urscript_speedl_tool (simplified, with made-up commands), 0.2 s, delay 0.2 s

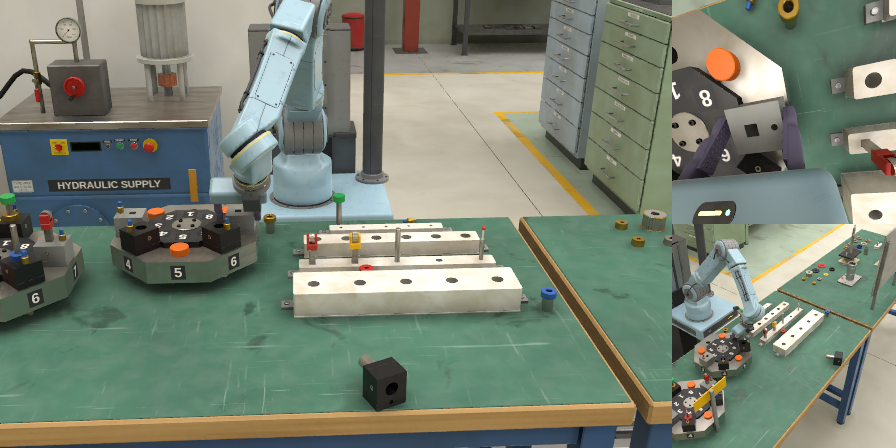R -158 559 1326, -3 88 48, 100 1 5, 61. Base. Camera 655, 0 40 92, 100 0 0

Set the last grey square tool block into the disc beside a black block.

speedl(in_tool([0.040, 0.010, -0.066, 0.01, -0.03, -0.02]), a=5)
rq_move(39)
set_base([0.000, 0.000, 0.00])
